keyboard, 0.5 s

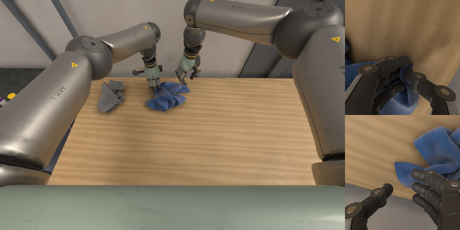R 76 499 537, 0 99 12, -93 4 -37, 29, tips 0 -24 145, 23 22 146, 0 23 146, -23 23 147. L -100 586 568, 3 100 0, -16 1 99, 3, tips 0 10 143, 23 1 144, 0 -10 147, -23 0 145. Base. Head 0 57. Camera 1407, 0 84 54, 100 0 0

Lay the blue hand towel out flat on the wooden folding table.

R> x1 L> a16 r17 s10 i4 j2 x3
